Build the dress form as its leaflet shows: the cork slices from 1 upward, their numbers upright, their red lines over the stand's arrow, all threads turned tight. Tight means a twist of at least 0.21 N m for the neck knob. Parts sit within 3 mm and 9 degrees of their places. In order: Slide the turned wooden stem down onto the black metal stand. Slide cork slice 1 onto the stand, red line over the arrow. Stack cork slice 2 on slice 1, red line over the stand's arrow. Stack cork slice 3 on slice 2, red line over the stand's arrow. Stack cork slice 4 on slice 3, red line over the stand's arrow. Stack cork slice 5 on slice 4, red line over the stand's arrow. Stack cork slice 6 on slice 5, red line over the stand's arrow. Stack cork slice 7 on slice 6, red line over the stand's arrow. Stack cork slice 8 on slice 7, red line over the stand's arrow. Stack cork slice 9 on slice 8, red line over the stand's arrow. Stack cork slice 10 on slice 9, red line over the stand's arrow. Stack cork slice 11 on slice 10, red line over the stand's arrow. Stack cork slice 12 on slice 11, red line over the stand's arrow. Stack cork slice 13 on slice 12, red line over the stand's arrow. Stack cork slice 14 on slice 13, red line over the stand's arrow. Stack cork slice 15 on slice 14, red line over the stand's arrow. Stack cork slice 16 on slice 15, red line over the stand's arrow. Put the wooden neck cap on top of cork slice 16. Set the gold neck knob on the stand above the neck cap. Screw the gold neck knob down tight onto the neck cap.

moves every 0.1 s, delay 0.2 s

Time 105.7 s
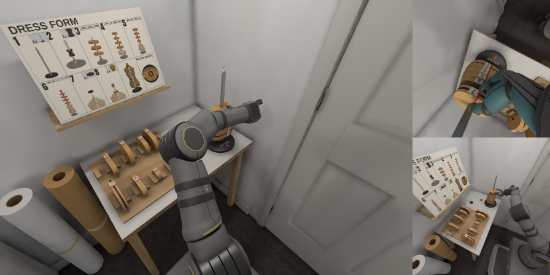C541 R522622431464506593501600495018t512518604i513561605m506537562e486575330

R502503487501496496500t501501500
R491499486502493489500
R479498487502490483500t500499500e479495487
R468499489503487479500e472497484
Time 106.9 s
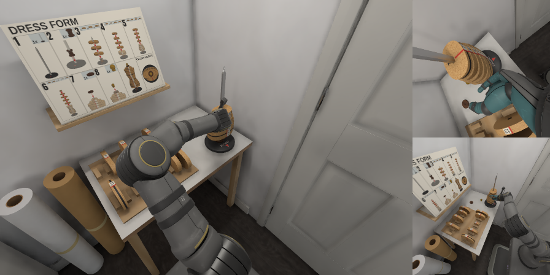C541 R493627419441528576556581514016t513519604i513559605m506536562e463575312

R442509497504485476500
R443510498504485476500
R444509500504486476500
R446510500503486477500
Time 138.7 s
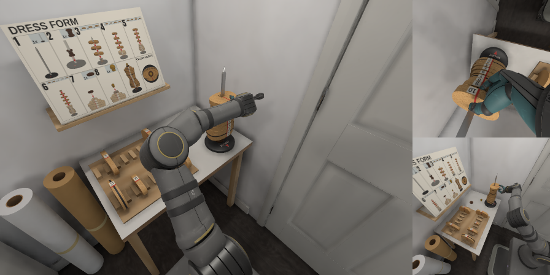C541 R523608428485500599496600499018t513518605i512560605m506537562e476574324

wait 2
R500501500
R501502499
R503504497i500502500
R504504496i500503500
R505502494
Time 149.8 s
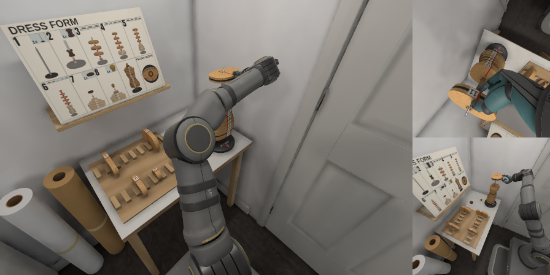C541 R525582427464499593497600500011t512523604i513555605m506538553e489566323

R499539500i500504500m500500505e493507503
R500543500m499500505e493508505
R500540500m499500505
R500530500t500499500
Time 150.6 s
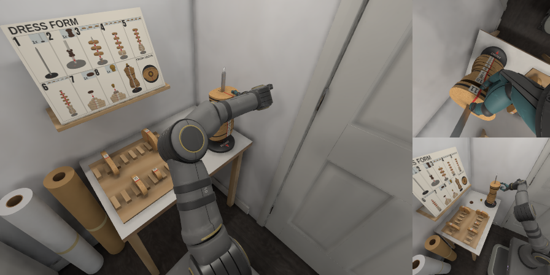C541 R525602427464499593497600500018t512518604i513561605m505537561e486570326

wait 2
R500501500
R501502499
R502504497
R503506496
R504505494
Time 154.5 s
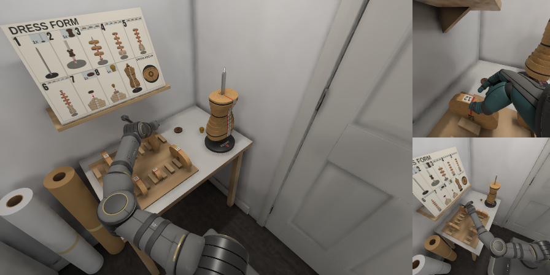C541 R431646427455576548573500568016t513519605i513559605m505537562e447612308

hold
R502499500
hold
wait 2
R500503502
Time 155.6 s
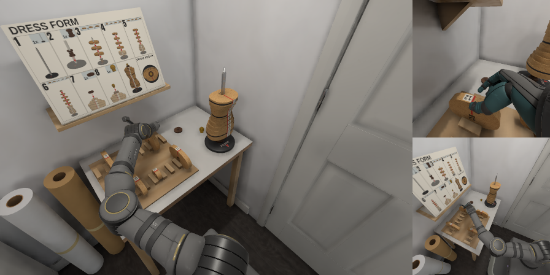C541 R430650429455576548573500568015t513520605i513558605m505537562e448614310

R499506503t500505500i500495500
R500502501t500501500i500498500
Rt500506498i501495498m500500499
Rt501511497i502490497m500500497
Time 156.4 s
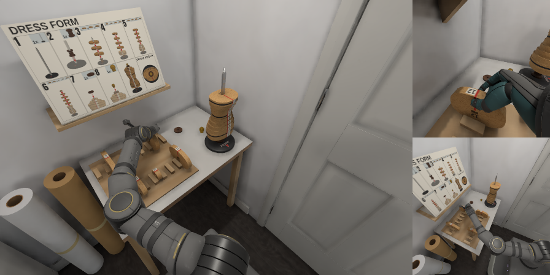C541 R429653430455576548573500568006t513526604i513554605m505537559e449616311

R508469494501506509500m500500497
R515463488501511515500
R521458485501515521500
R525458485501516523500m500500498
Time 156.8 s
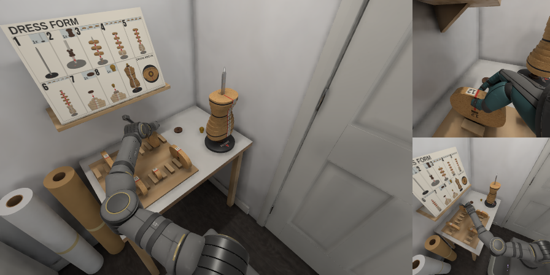C541 R431643428452571551577507563006t513526604i514554605m505537556e447611308

R530458487501517523500
R534458489501517523500e499475488
R539457493501518523500m500501498e502476492
R543457496501517524500e505475497
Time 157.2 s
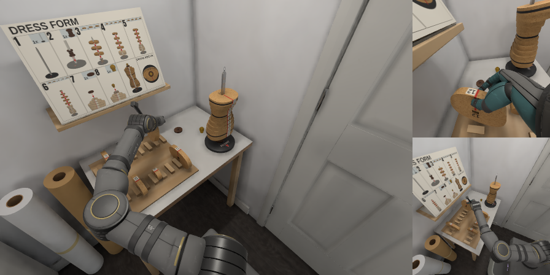C541 R441627423445555563583529547006t513526604i514554605m505537554e445601301

R548456499501517523500
R551456501501517523500
R552456502501517523500
R552456502501517523500
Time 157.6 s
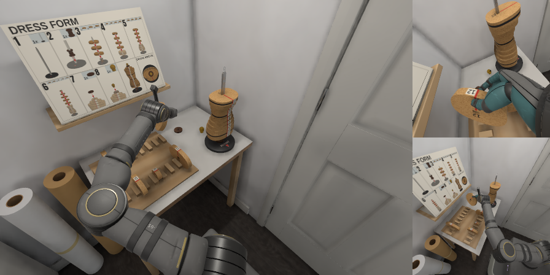C541 R458611423446538576579553530007t512526604i514554605m505538552e448591301

R553457502502517523500e517476512
R553456502502518523500e518479513
R552456503502517524500e521479515
R552456503501517524500t503513496e524478516
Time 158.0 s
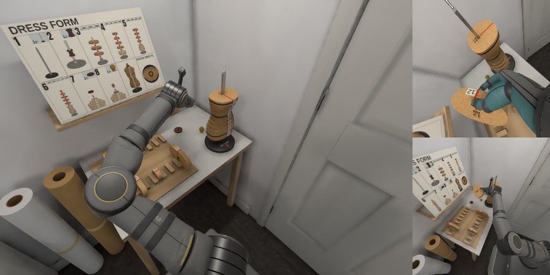C541 R477595424455521587565575515007t512526604i514554605m505538552e454582305

R552455503501517523500e527479517
R551456502501517523500e529480518
R551455502502517523500e532482518
R551458503502517524500
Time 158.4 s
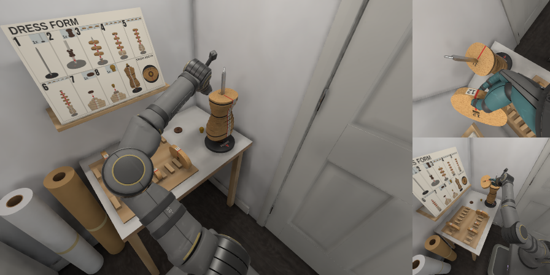C541 R497578425471509595542591504007t513526604i514554605m505538552e463574312

R550469505502517523500
R546483507502516523500
R537501508502514519500
R527512508501511515500
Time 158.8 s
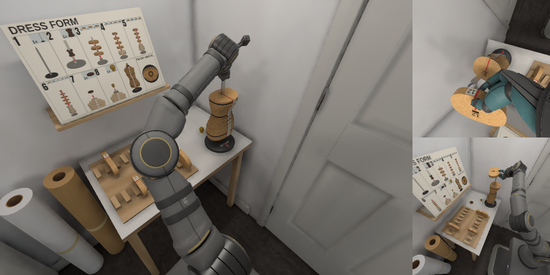C541 R517566427493501600510599500007t513526604i514554605m505538552e476569318

R514513506501506509500
hold
hold
hold
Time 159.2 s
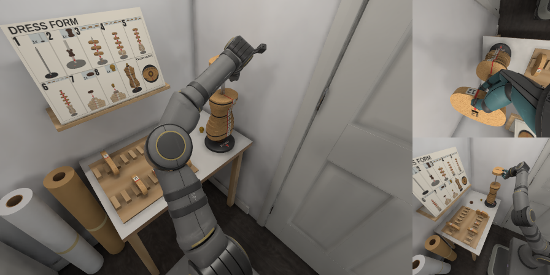C541 R523569429500500600499600500007t513526604i514554605m505538552e479569321

R500500500
hold
hold
hold
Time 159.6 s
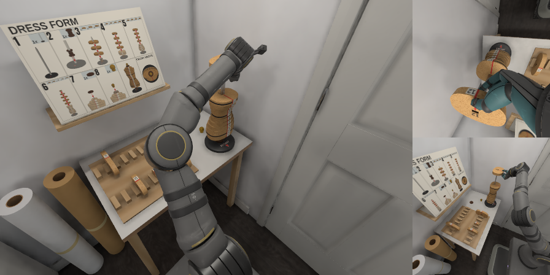C541 R523569429500500600499600500007t513526604i514554605m505538552e479569321

hold
R499500500
hold
R499500500
hold
Rt503513496
hold
R500501500499500500500
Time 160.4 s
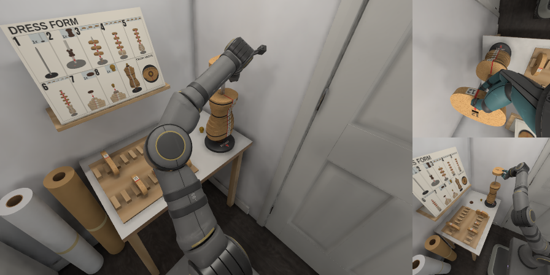C541 R523570429500500600500600500007t513526604i514554605m505538552e479569321

R499504500498501501500
R498509500496502502500
R498515500e495506503
R499518500
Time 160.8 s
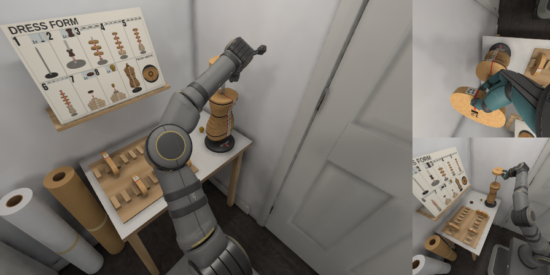C541 R523571429501501600499600499007t514526604i514554605m505538552e479569321

R500518500
R500515500t502510497i501490497
R500512500t501503499i500497499
R500510500500499500500t500499500i500501500
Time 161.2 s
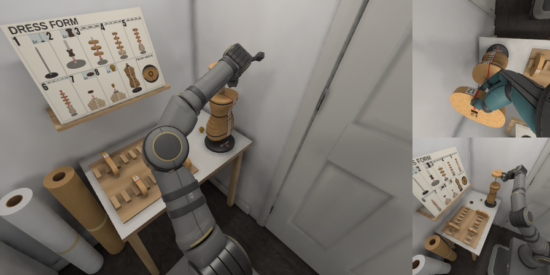C541 R522577429502503600498600497007t514526604i514554605m505538552e476571321

R501508500500494500500t500499500i500501500
R503508499500489500500t500498500i500501500
R503514499500489500500t500498500i500502500
R502523499500492500500t500494500i500506500m500500502e503501503
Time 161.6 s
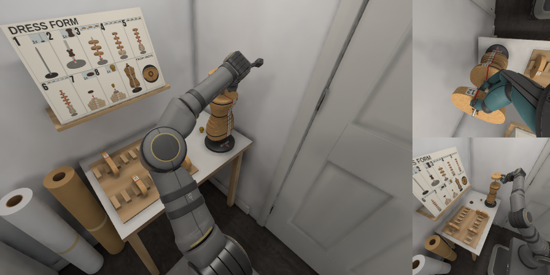C541 R522581429495503600498600497010t514524604i513556605m505538552e477570321

R500533500500495500500m500499505e497505504
R500537500499496500500t499495500e497506504
R501529500m500500505e498504503
R500518500i499500500m500500505e499503502
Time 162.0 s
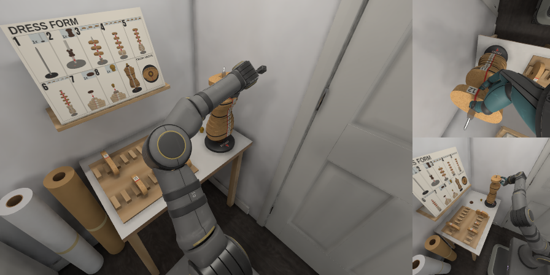C541 R523590429487503599498600496017t514519604i513562605m505537556e478571322

R500507500m500500504e499502501
R500503500500500500500
Rm500500501
Rm500500501
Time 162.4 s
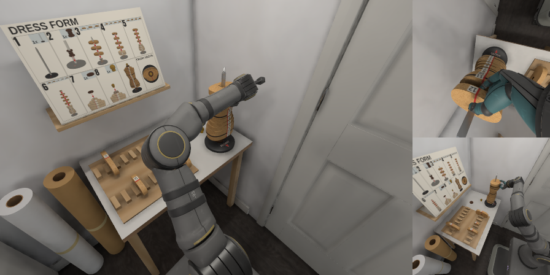C541 R523596429486504599498600496019t513517604i513561605m505537561e477572323

hold
R500500500500498500500
R502501500500490500500
R504501500500481500500i500502500
R507501499500473500500
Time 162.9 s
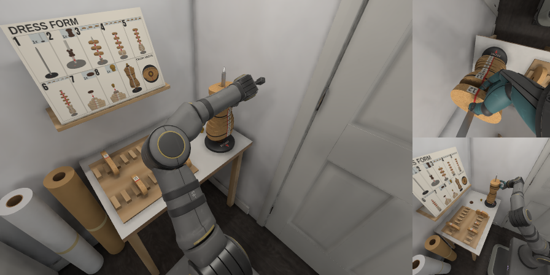C541 R523596429484504599498600496019t513517604i513561605m505537562e479571323

R509501498500470500500i500504500e541503519
R510503495501474501500e537506518
R510504493501480500500t500502500i500501500
R509505488500488498500t500504499i500496499
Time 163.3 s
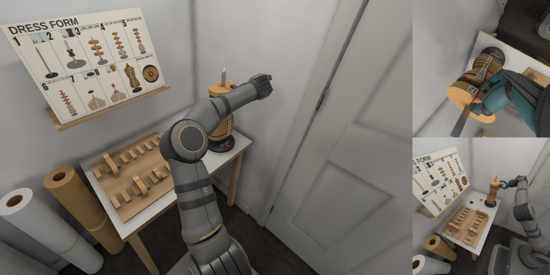C541 R524597428454504589500600495019t513517604i513560605m505537562e492572329

R506504485500492495500t501507499i501492499m500500498
R499506482501492489500t501507499i501492499m500500497
R492508482502488483500t500507499i501493499
R485511483502485478500t499496501i499505501m500500502
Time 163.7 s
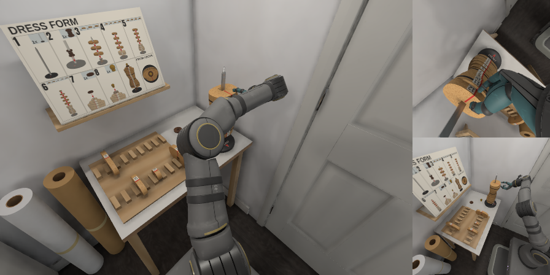C541 R527599423441506581504600496011t513522604i513555604m505537561e494571330

R481512484502484477500m500500502e475500492
R477514485501484476500
R475516486501484476500m500500501
R473519487502484476500
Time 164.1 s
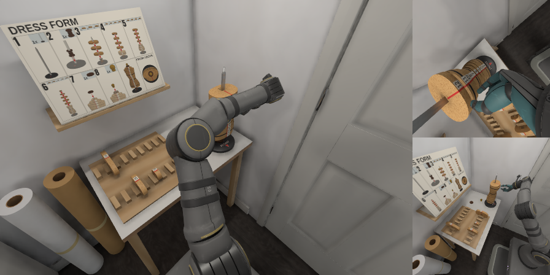C541 R521603416431520569530595502014t513521604i513558605m505537562e486571326

R470521489502484476500
R467523490502484476500e464510484
R464525492501484475500e463515484
R463525493502485476500e463517482
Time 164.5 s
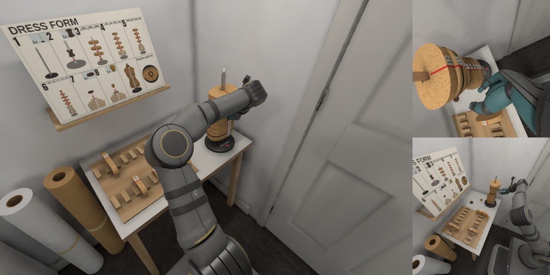C541 R511611411428541556556582513016t512520605i513559605m505537562e474572321

R463525494502485476500
R464525494502484476500
R464525494501484476500
R465524494502484476500
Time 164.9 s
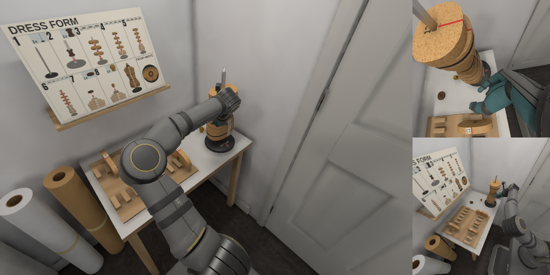C541 R498621408434561544574561528016t512520605i513559605m505537562e461579314

R466524493502484476500e472526478
R466524494502484476500
R466524494502485476500
R465524494502485476500
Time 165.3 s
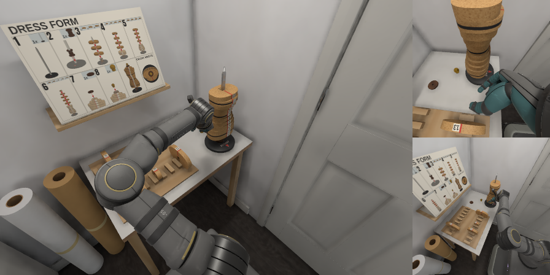C541 R486630405447578533582536546016t512520605i513559605m505537562e451587306

R466524494502485477500
R469525495501486479500
R475526496501488483500
R484524498501493489500e493523490
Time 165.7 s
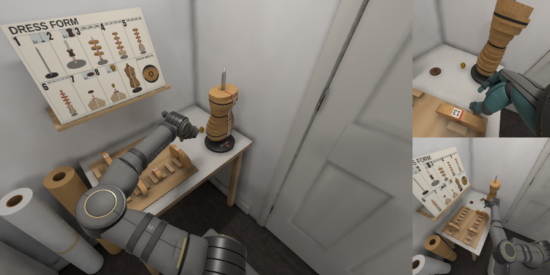C541 R474640403467591527578510562016t512520605i513559605m505537562e444597297

R492520500
R498513501
hold
hold
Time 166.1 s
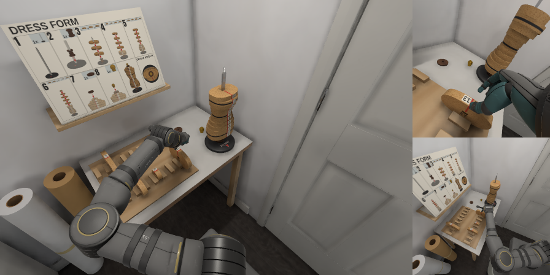C541 R469648402477594526573499568016t512520605i513559605m505537562e443604294

hold
R500506501499500501500
R499513501t500504500i500497500
R499518502t500506500i500495500
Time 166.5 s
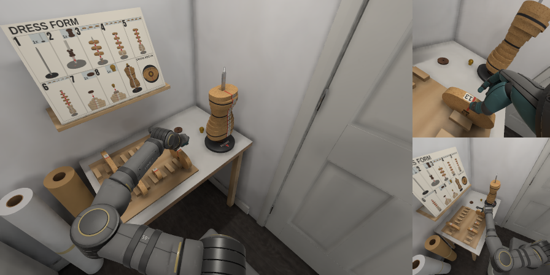C541 R469649402477594526573499568016t512520605i513559605m505537562e443604294

R499516502t500506500i500495500
R500511501t500505500i500495500
Rt500501500i500498500
Rt501505498i501494498m500500499
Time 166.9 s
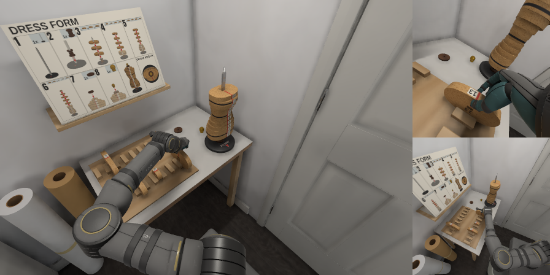C541 R468655402476594525573500568009t513525605i513555606m505537562e443606295

Rt501510497i502490497m500500497
Rt501514496i502487496
R500498500m500500497
R501490501t501514496m500500497
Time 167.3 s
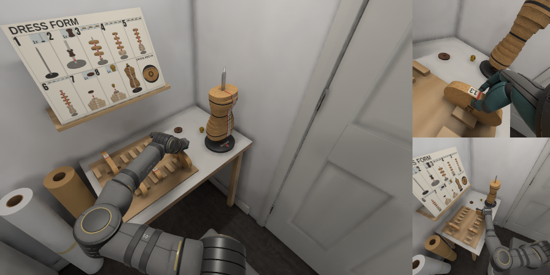C541 R469655402476594525573500568007t513526604i513553605m506537560e443606295

R501479501500501502500
R505466503500506509500i502487496m500500497e504484506
R508455505501511516500e507477510
R512449507501515521500e510472513
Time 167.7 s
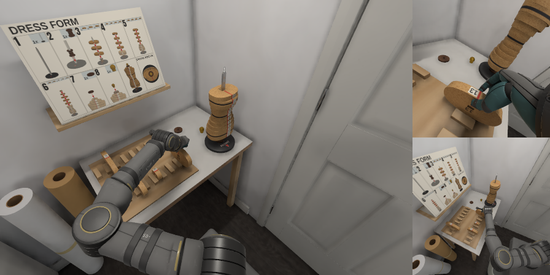C541 R469649403474593525575503567007t513526604i513553605m506537557e443602296

R513447508501516522500m500500498e512469513
R514448509501517523500e514470514
R515449509502517524500e516470514
R518450510502517524500m500501498e518472515
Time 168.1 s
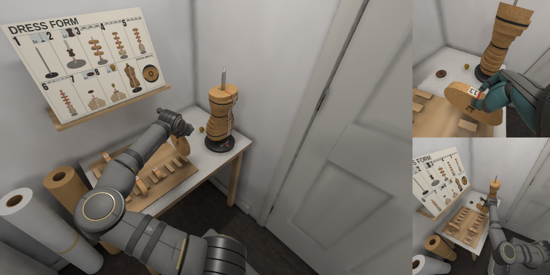C541 R472630405455583534583524551007t512526604i513553605m506537554e447592300

R520452511502517524500e520473516
R523454512501517523500e522475518
R525455513501517523500e524476518
R527457514501517524500e526478518
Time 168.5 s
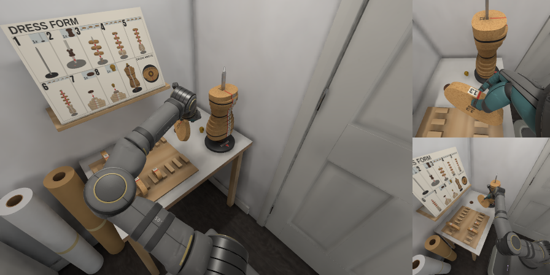C541 R479612410442566547581548534007t512526604i513553605m506538552e454582306

R529457514502517524500e527480518
R529458515502517524500
R529458515502516523500
R529458515502516524500
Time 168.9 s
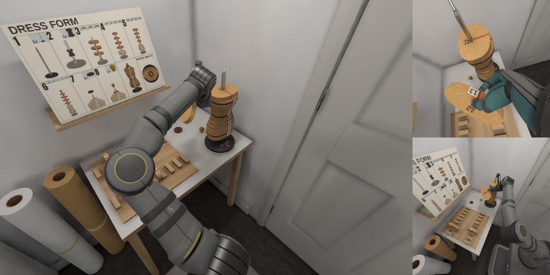C541 R489596415436547561569570518007t512526604i513553605m506538552e464575313

R529458514502517524500
R528458514502517524500
R527458515502517523500e531493515
R527459515502517523500
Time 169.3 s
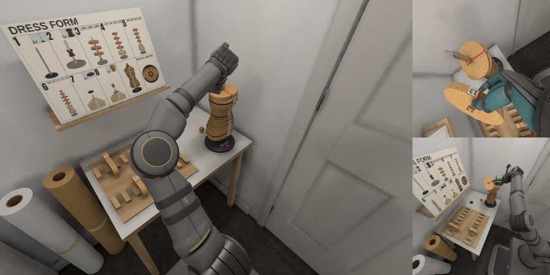C541 R499580421439527575547588507007t512526604i513553605m506538552e475569318

R529462515501517524500
R533477515502517524500
R537494515502516523500
R533508513502514519500
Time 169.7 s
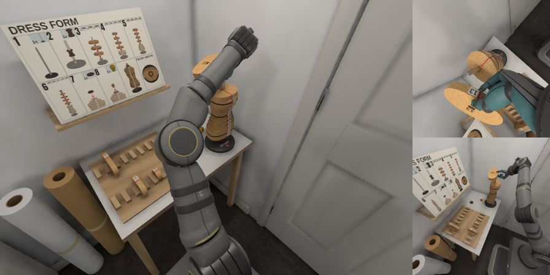C541 R510566427452510587520598500007t512526604i513553605m506538552e488567324

R527514510501510514500
R516511505501506508500
Rt503513496
hold
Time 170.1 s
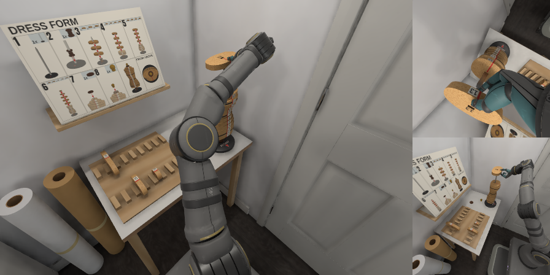C541 R521569431463500593500600500007t512526604i513553605m506538552e492568326

hold
hold
R500504500498501502500
R500509500497501503500e500504504
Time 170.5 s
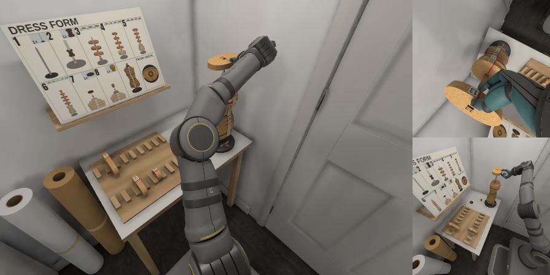C541 R521569431464499593500600501007t513526604i513553605m506538552e492568326

R500516500497501503500e497505504
R500519500e494505503
R500519500e493503501
R500516500t501510497i501490497
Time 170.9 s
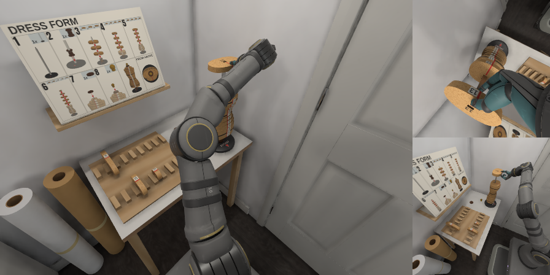C541 R522574431465501594497600498007t513526604i513553605m506538552e491569327

R499513500t500503499i500497499
R499510500t500499500i500501500
R500508499t500499500i500501500
R501509499t500498500i500502500
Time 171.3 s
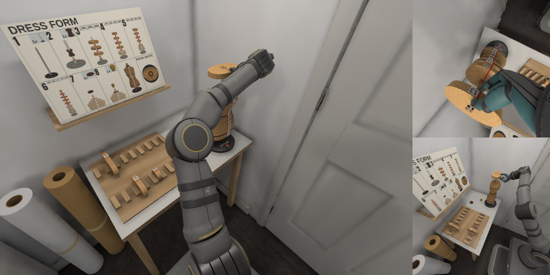C541 R522580431465501594497600498009t513525604i513554605m506538552e489570327

R501519499t500498500i500502500
R500529499t500494500i500505500m500500502
R500528500i500505500m500499505
R500519500
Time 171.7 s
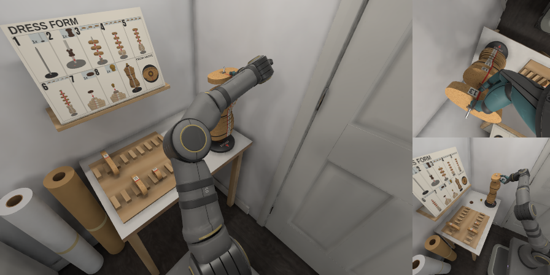C541 R522586431465501594497600498014t513522605i513558606m506538553e487570327

R500509500m500500505
Rt500499500m500500505e498503503
hold
Rm500500503
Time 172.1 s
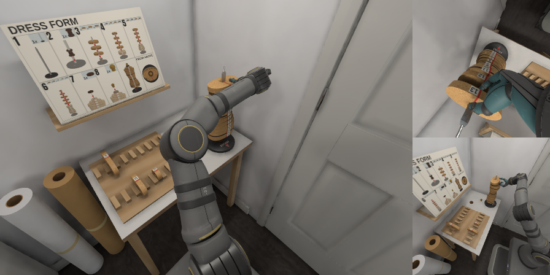C541 R522591431465501594497600498018t513518604i513561605m506537559e486571327

hold
R500500500500498500500
R501501501500490500500
R504501500500482500500i500502500
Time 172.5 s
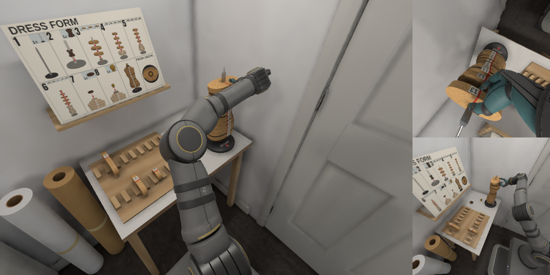C541 R522591431464501593497600498018t513518605i513561605m506537562e486572327

R506501499500480500500
R507501497500484500500
R506503494500491500500
R506505492500496500500t500501500i500501500
